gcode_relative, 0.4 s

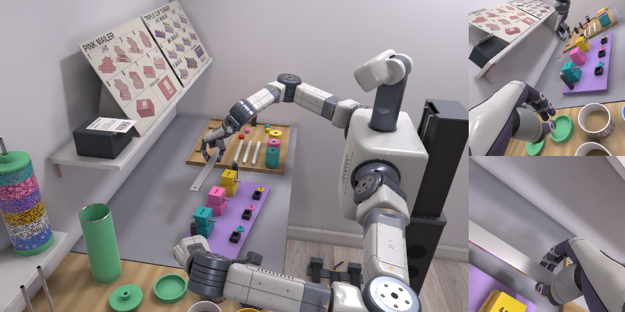R 584 -134 140, 0 -2 -100, 99 -12 1, 23, tips 15 27 124, 24 64 126, 6 64 125, -10 43 56, -22 42 51. L 490 424 172, 17 -29 -94, -47 82 -34, 5, tips 15 -37 124, 24 -57 125, 6 -56 126, -10 -40 66, -22 -39 60. Base. Camera 290 1060 861, 15 -85 -50, -98 -18 1

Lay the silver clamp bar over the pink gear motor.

T1 G91 G1 X-32.6 Y100.2 Z11.8 A-0.4 B0.0 C-1.8 S8.1
